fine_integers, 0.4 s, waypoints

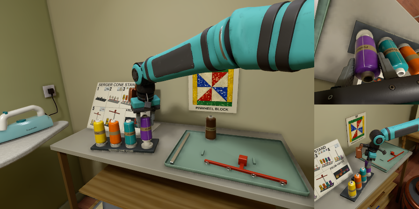R 615 393 121, 23 11 -97, -43 90 0, 47. Camera -54 282 379, 96 8 -25, 7 -100 -6
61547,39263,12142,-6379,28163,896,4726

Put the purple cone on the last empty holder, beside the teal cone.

61601,39269,9867,-6286,28135,832,3741
